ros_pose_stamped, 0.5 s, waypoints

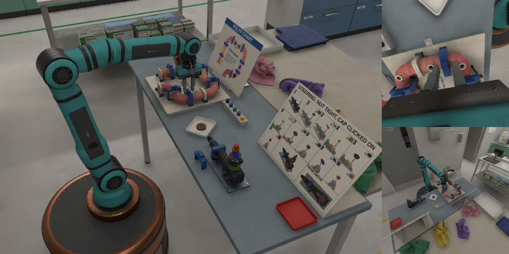R 504 -69 946, -1 0 -100, -94 33 1, 28. Base. Camera -420 -1108 1848, 52 58 -63, 74 -67 0
pose: {position: {x: 0.5040, y: -0.0691, z: 0.9462}, orientation: {x: 0.578, y: -0.816, z: -0.002, w: 0.004}}
gripper: {position: 0.0279}
base: {forward: 0.0000, left: 0.0000, turn_left: 0.000}

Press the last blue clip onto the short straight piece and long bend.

pose: {position: {x: 0.4554, y: -0.1375, z: 0.9705}, orientation: {x: 0.580, y: -0.814, z: -0.002, w: 0.002}}
base: {forward: 0.0000, left: 0.0001, turn_left: 0.000}
